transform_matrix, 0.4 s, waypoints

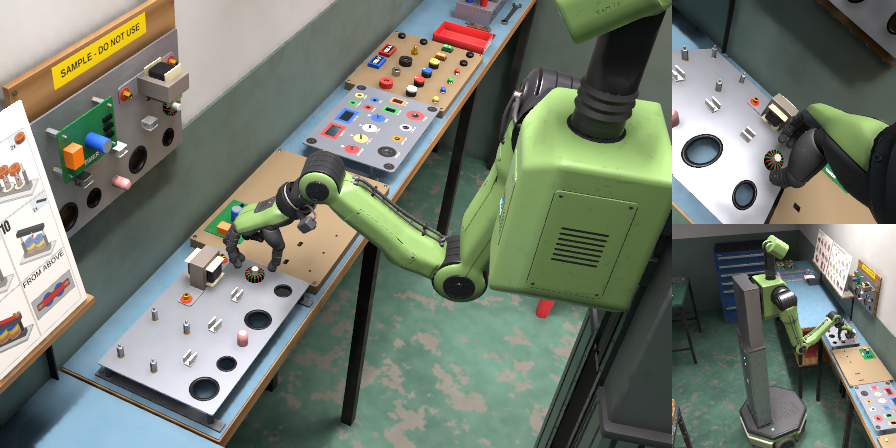R 499 -163 54, -1 1 -100, 100 -4 -1, 44, tips 15 18 124, 24 76 126, 6 76 125, -10 40 66. Base. Camera 249 861 1011, 9 -77 -63, -98 -18 8
matrix: 0.044 0.999 -0.014 0.499 0.999 -0.043 0.008 -0.163 0.008 -0.014 -1.000 0.054; gripper: 0.044; thumb: 0.015 0.018 0.124; index: 0.024 0.076 0.126; middle: 0.006 0.076 0.125; ring: -0.010 0.040 0.066
base: 0.000 0.000 0.000

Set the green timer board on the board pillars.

matrix: 0.043 0.999 -0.015 0.498 0.999 -0.043 0.008 -0.163 0.008 -0.016 -1.000 0.063; gripper: 0.043; thumb: 0.015 0.017 0.124; index: 0.024 0.077 0.125; middle: 0.006 0.075 0.125
